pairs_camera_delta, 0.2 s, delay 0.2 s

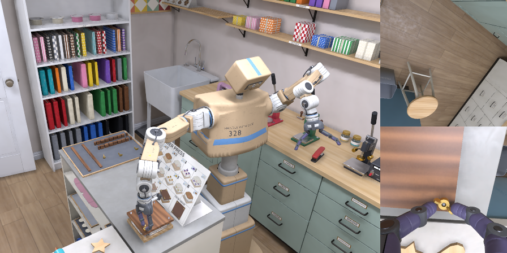R -198 437 1445, -5 87 48, 63 40 -66, 18, tips 0 -17 146, 0 17 146. L 632 110 1628, 22 96 15, 90 -14 -41, 126, tips 0 101 127, 0 -100 130. Base. Camera 2031, 5 -88 -48

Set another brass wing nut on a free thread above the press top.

R: position x=+21 y=-17 z=-3 rotation rx=+1.4 ry=-30.3 rz=-16.9 grip=+1 thumb thumb_x=+0 thumb_y=-1 thumb_z=+0 index index_x=+0 index_y=+0 index_z=+0 | L: position x=+0 y=+0 z=+0 rotation rx=-0.1 ry=+0.0 rz=+0.1 thumb thumb_x=+0 thumb_y=+0 thumb_z=-1 index index_x=+0 index_y=-2 index_z=-1 | base forward=+0 left=+0 turn_left=+0.0
